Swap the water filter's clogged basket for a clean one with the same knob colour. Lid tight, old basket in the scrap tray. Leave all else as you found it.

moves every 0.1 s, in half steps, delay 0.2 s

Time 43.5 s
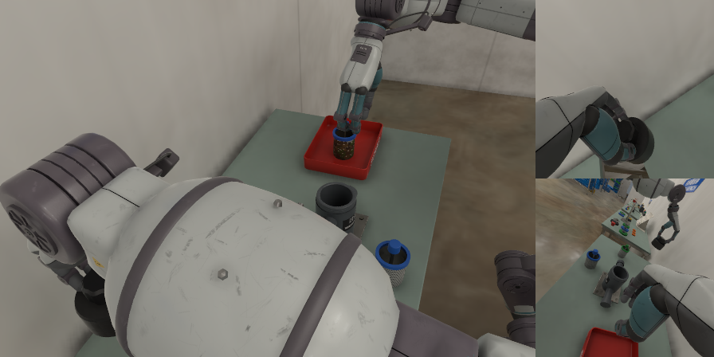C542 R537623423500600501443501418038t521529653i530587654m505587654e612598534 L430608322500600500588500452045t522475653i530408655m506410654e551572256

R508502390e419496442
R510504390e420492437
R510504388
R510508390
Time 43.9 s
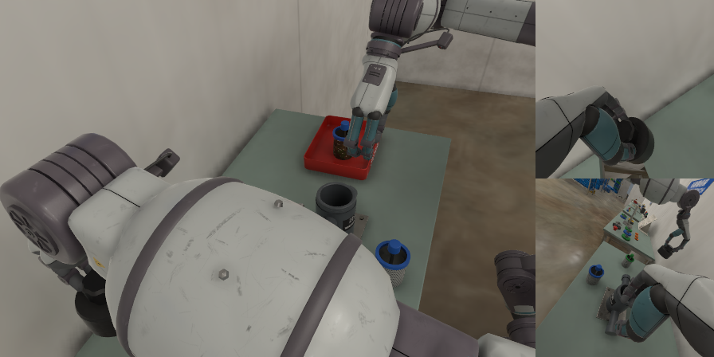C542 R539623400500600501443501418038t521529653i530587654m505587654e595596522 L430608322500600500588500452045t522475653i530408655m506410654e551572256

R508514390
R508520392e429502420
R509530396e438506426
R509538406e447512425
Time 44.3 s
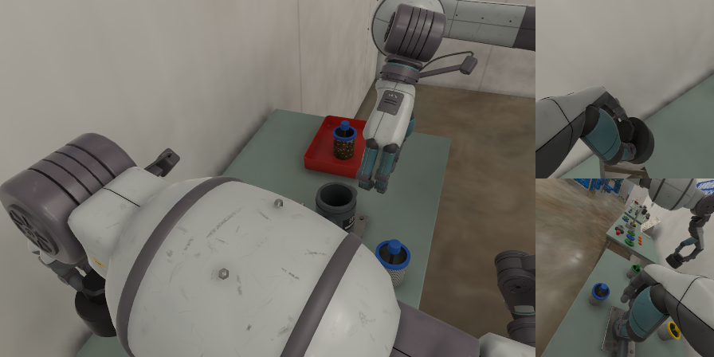C542 R541625377500600501443501418038t521529653i530587654m505587654e579596505 L430608322500600500588500452045t522475653i530408655m506410654e551572256

R505534426e460516442
R503526450
R502514476
R501506492
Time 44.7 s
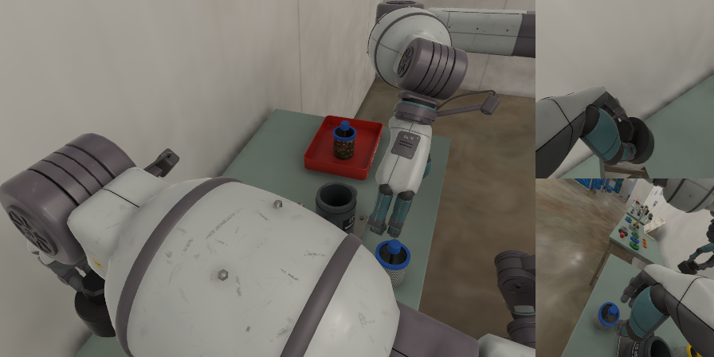C542 R542632359500600501443501418038t521529653i530587654m505587654e570599493 L430608322500600500588500452045t522475653i530408655m506410654e551572256

hold
hold
R500500500
hold
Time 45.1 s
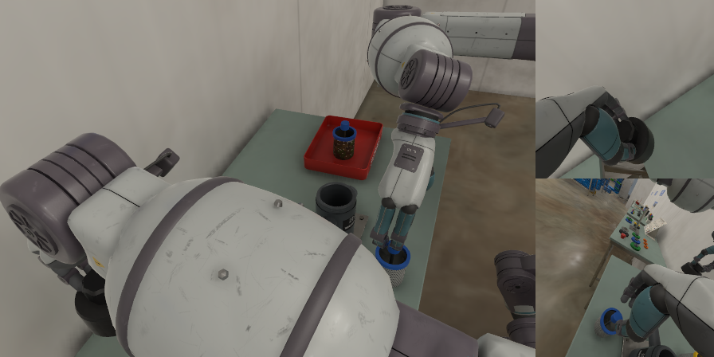C542 R543634357500600500443500418038t521529653i530587654m505587654e569599492 L430608322500600500588500452045t522475653i530408655m506410654e551572256

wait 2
R500512500t500504500i500498500m500497500
R500528500t500505500i500497500m500495500
R500538500t500505500i500497500m500495500
R500536500t500504500i500497500m500495500
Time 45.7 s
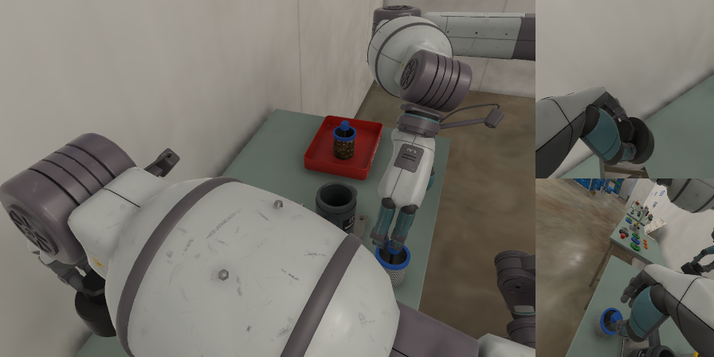C542 R543635357500600500443500418035t521531653i530586654m506585654e569601492 L430608322500600500588500452045t522475653i530408655m506410654e551572256

R500534500t500503500i500497500m500495500
R500528500t500503500i500497500m500495500
R500516500t500503500i500497500m500495500
Rt500504500i500497500m500495500
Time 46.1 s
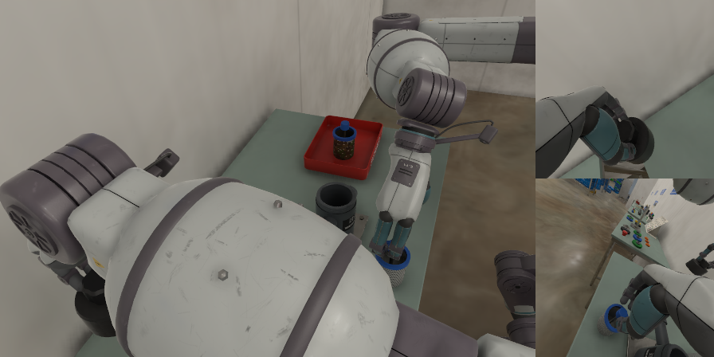C542 R542643357500600500443500418025t521536653i530582654m506579654e570606492 L430608322500600500588500452045t522475653i530408655m506410654e551572256

Rt500504500i500497500m500495500
Rt500499500i500497500m500495500
R500500500i500496500m500495500
Rm500500499
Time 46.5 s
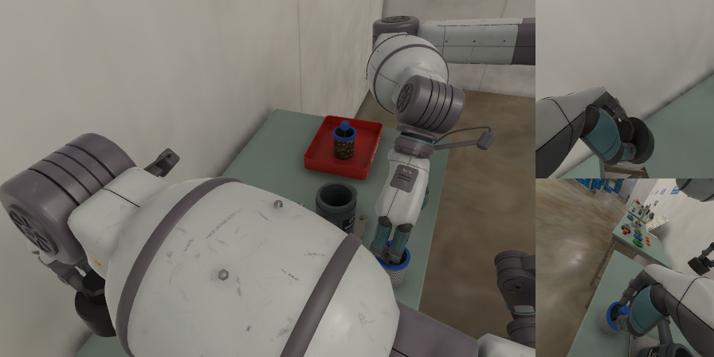C542 R542644357500600500443500418016t521539653i530578654m505573655e570606492 L430608322500600500588500452045t522475653i530408655m506410654e551572256

Ri500496500
Ri500496500m500502500
R500496500t500506499i500498499m500498500
R500480500t501513497i500495498m501495499e498482500
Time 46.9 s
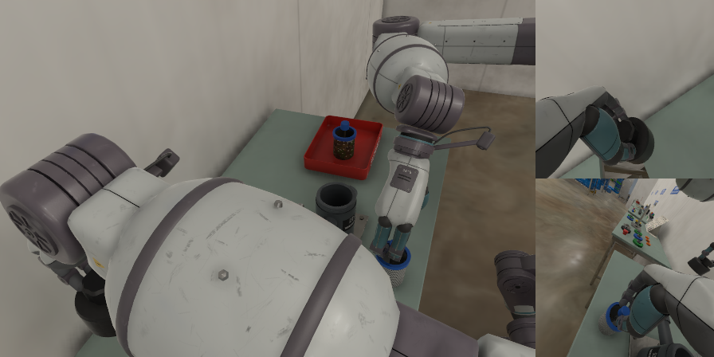C542 R542644357500600500443500418016t521537653i530575654m505572654e570606492 L430608322500600500588500452045t522475653i530408655m506410654e551572256

R500458500t501513497e496468499
R498428502t501512496i499493497m500496498e494452499
R497406506t502514496i499491497m500495498e494444499
R492394513t502516495i499489496m500494497e498438502
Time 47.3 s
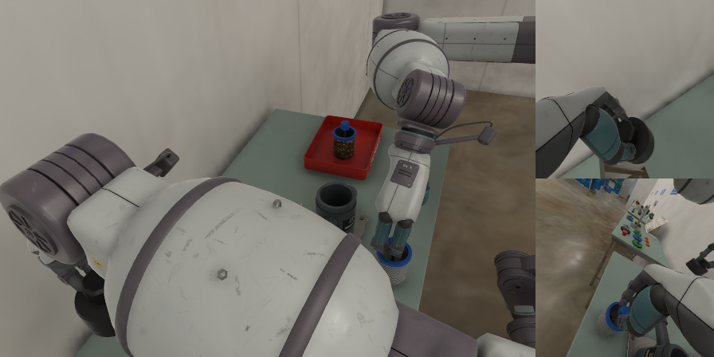C542 R542638357500600500443500418012t521540653i530575654m506570654e569601492 L430608322500600500588500452045t522475653i530408655m506410654e551572256

R486394522t502518494i500487496m501494497e503440507
R473404536t502521493i500486495m501493497e511448518
R462420550t502523492i499484494m501492497e517462528
R449450568i499484494e526482537
